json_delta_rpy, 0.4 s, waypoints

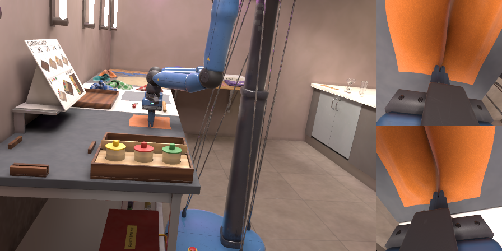R 382 -159 863, 1 0 -100, 99 14 1, 2. L 358 28 863, 1 0 -100, -99 -14 -1, 2. Base. Camera 124 1554 1286, 3 -97 -26, -99 -6 10

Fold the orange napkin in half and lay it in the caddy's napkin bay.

{"right": {"position": {"x": 0.1, "y": 0.0, "z": 19.9}, "rotation": {"roll": 0.2, "pitch": -1.7, "yaw": -0.4}, "grip": 0.03}, "left": {"position": {"x": -0.2, "y": 0.0, "z": 20.1}, "rotation": {"roll": 0.2, "pitch": -1.4, "yaw": -0.5}, "grip": 0.03}, "base": {"forward": 0.0, "left": -0.1, "turn_left": 0.0}}
